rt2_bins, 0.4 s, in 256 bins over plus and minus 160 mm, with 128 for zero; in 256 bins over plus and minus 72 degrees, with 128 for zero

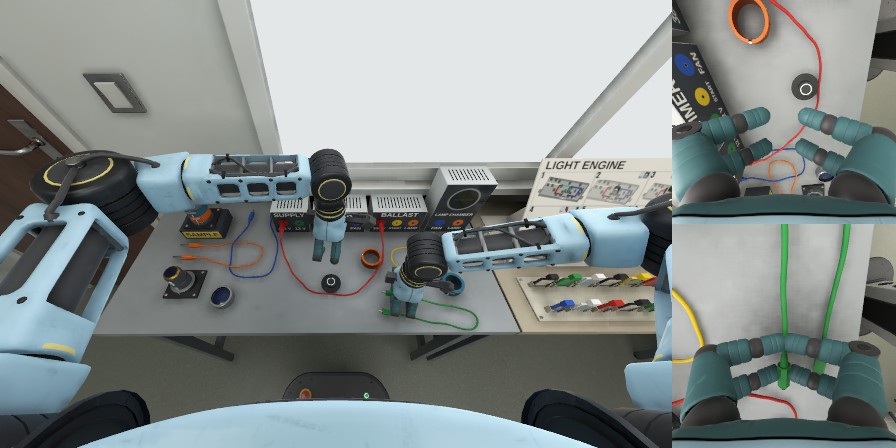R 338 -166 7, 0 0 -100, -98 19 0, 0, tips 19 -4 106, 19 6 106, -19 11 106, -19 -11 106. L 420 10 126, 0 0 -100, -98 18 0, 23, tips 19 20 109, 19 -20 109, -19 -20 109, -19 19 109. Base. Head 0 52. Camera 130 -1 590, 61 0 -79, 0 -100 0

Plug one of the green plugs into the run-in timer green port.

0 149 64 169 127 128 128 255 128 129 128 128 127 129 128 128 128 128 128 128 87 73 128 128 128 128 202 128 128 128 128 128 128 128 128 128 128 128 128 128 128 128 128 128
